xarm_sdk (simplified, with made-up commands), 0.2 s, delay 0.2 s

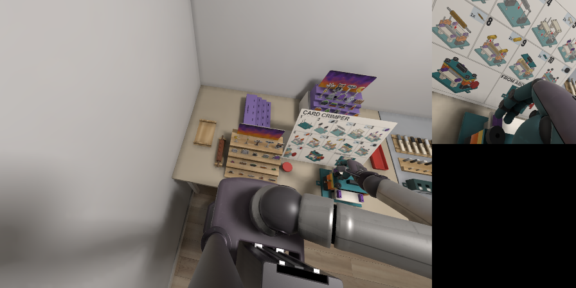R 322 -379 117, 0 -1 -100, 95 -31 0, 31, tips 8 21 124, 24 66 126, 6 67 125, -10 40 66, -22 39 60. Base. Camera 0 162 881, 42 8 -90, 19 -98 0
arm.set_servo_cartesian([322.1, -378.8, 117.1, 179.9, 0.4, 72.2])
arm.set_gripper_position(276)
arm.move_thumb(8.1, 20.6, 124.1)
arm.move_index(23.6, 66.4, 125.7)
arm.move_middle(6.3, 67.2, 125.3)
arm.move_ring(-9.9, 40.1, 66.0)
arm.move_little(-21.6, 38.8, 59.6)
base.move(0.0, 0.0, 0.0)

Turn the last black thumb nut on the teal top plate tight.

arm.set_servo_cartesian([296.0, -375.8, 116.2, 179.9, 0.0, 72.2])
arm.set_gripper_position(225)
arm.move_thumb(16.1, 26.9, 124.2)
arm.move_index(23.6, 66.8, 125.7)
arm.move_middle(6.3, 67.8, 124.9)
arm.move_little(-21.4, 38.7, 59.7)
base.move(0.1, 0.2, 0.1)
